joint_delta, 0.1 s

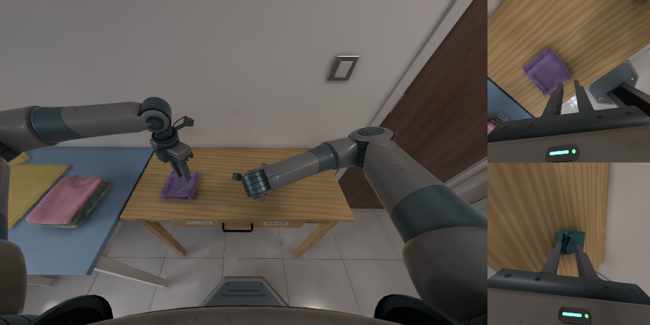R joints 76 20 -107 125 39 -109 43, 546 -111 835, 57 -30 -77, 68 -35 64, 35. L joints 90 49 -93 123 88 -87 44, 503 224 929, 0 0 -100, -51 -86 0, 28. Torso joints 694. Base. Head 0 48. Camera 135 1 1417, 67 0 -75, 0 -100 0

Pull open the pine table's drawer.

R536475504512589490611500 B500500500 E500500
